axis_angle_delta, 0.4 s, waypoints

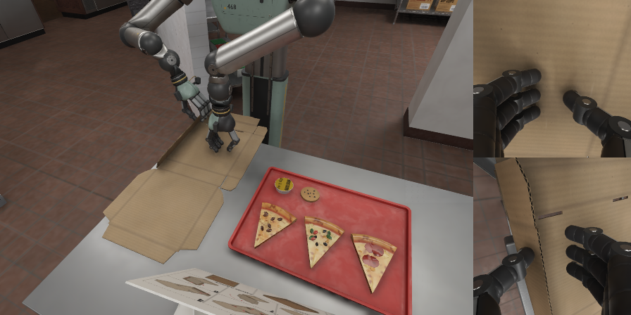R 372 -104 936, 0 42 -91, 1 91 42, 34, tips 0 -29 146, 23 22 147, 0 23 147, -23 23 146. L 467 49 899, 1 0 -100, -2 100 0, 23, tips 0 21 143, 23 -20 145, 0 -20 145, -23 -20 145. Base. Camera 1130 417 1526, -67 -32 -67, -41 91 -3

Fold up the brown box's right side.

right position: -0.1 1.3 -0.4; rotation: 0.98 0.11 0.16 1.5; gripper: 1.8; thumb: 0.0 1.6 -0.4; index: 0.0 0.0 0.0; middle: 0.0 0.0 0.0; ring: 0.0 0.0 0.0
left position: -0.2 0.0 -1.1; rotation: -0.20 0.39 -0.90 0.9; gripper: 2.8; thumb: 0.0 0.3 0.2; index: 0.0 -0.2 0.1; middle: 0.0 -0.2 0.1; ring: 0.0 -0.2 0.1
base: 0.0 0.0 0.0
